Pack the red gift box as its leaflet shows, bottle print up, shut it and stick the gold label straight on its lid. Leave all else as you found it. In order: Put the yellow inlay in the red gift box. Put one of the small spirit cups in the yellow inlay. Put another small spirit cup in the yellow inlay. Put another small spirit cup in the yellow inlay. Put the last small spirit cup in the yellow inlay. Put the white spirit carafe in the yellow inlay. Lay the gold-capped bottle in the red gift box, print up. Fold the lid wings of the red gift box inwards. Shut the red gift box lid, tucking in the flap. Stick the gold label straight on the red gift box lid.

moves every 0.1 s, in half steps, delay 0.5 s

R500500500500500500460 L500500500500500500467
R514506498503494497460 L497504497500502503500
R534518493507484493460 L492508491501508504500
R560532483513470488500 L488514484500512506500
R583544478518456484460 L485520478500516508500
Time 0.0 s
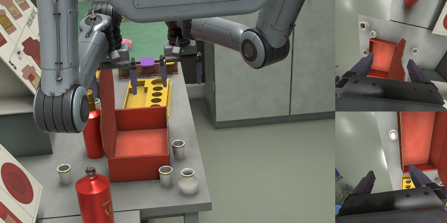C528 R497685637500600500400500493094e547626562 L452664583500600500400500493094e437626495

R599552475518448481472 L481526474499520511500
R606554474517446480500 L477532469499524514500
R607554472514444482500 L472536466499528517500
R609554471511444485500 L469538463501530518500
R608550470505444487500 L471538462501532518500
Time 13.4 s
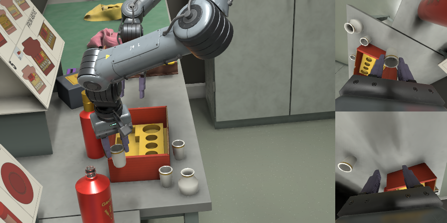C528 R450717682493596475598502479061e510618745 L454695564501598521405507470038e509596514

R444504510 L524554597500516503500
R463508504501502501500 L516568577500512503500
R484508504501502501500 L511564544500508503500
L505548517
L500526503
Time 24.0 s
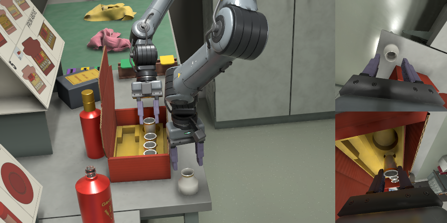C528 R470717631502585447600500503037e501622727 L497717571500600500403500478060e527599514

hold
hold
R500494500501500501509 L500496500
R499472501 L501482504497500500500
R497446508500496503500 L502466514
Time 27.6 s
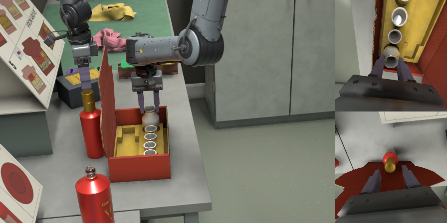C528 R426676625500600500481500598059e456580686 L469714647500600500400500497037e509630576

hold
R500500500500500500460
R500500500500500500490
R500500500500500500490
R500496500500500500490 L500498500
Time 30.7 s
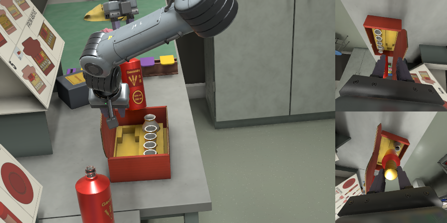C528 R456657653508594466589508544035e466579747 L450673574498578563400496502032e510580505

R497528497
hold
hold
R499498501497500500500
hold
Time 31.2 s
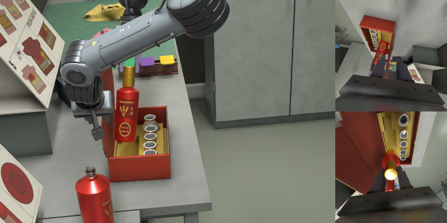C528 R458670627487592462599515504035e467596728 L442672565498574567400500497032e507581506

hold
R501518504493498501500
R501542513487498501500
R502558526482498501500
R497562530475496499500
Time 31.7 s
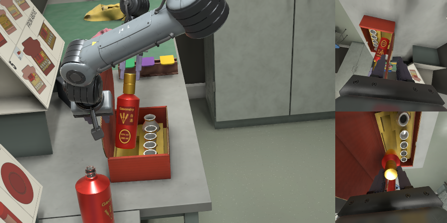C528 R458674626487592463599515502035e468598727 L442672566498574567400500497032e507581506

R494562544465496497500
R489558556459494499500
R487574560476496500500e533510530
R487584545497500500500
R486586529518502499500 L499498496
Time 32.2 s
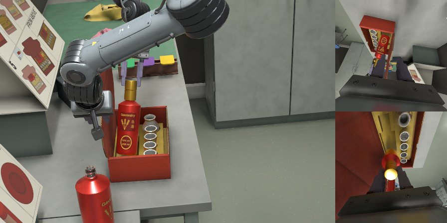C528 R458682629487588454599515502035e474601734 L442672566498574567400500497032e507581506

R488586522534504499500
R491580514543506499500
R490568507543506499500
R493550504538506500500
R494538503534504502500
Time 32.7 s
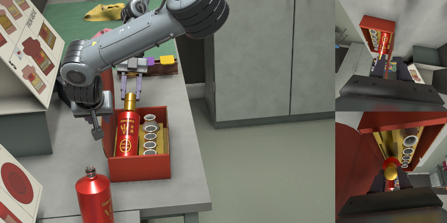C528 R455700641490574434599515502035e484604744 L442672566498574567400500497032e507582506

R497530500528504501500
R497526500524502500510
R499516499514502498508
hold
R500500500501500501500
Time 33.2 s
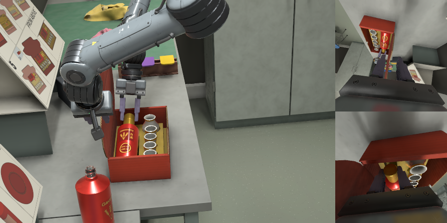C528 R452720645488592462599514502035e481610728 L442672565498574567400500497032e507581506

Re492496497
hold
R500494500
R504476504
R508452512499500499489
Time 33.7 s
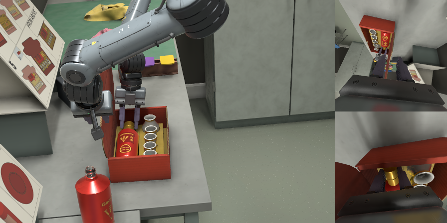C528 R451726645488597478599513502041e479612718 L442672566498574567400500497032e507581506

R516426523497502497500
R527408535495504494500
R536408554488506481500
R539414573482506471500e515450605
R523412582477500469500e515438603
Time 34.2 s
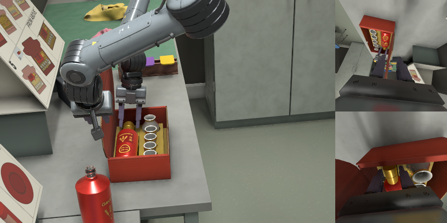C528 R452723645487597479599514502043e478611719 L442672565498574567400500497032e507581506

R502410579476496471500
R472410574473496482500
R450414567468496494500
R431424555464498505500
R420436540464500514500
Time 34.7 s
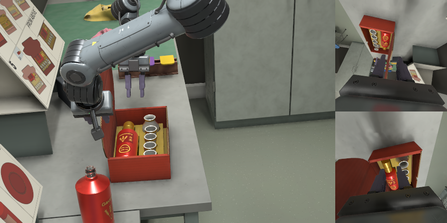C528 R459700657498596471600502497032e479601743 L442672565498574567400500497032e507582506

R432462521471500516500
R453484505480502513500
R476496497490502507500
R492500500
R496500498499500501500
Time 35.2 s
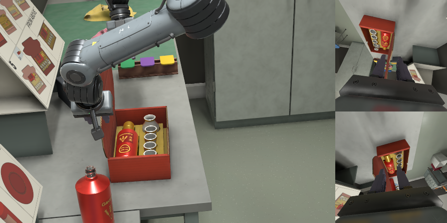C528 R450677676509584446600491502032e486585765 L442672566498574567400500497032e507582506

hold
hold
hold
Re506510497
Re517526495
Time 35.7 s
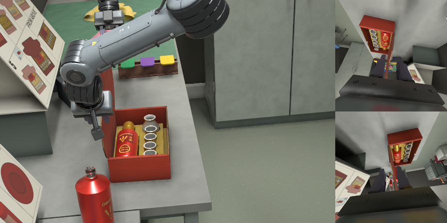C528 R439672679502575433600500502032e489584767 L442672565498574567400500497032e507582506

Re522536491 L500500500
Re523536490
Re522536488
Re522538485
Re522538483
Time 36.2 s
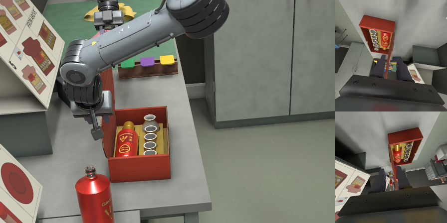C528 R439671678501574433600500502032e490585767 L442672566498574567400500497032e507581506

Re522538480
Re521540476
Re520540474
Re520538471
Re514530477
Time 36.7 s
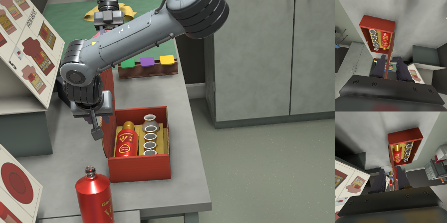C528 R439672679501574433600500502032e496595764 L442672566498574567400500497032e507582506

hold
hold
hold
hold
R500502500 L500502500
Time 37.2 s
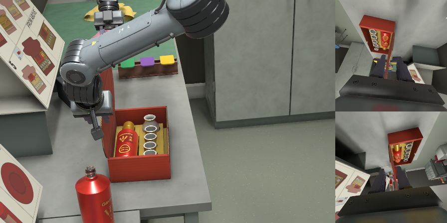C528 R439671678501574433600500502032e502605758 L442672565498574567400500497032e507581506

R500512500e501514499 L500512500e500514500
R500528500e501530499 L500528500e500530500
R503542500e500540500 L501542501e500540500
R500544500e500542500 L500544500e499544501
R500540500e500542500 L500540500e500542500
R500528500e500532500 L500528500e501530499
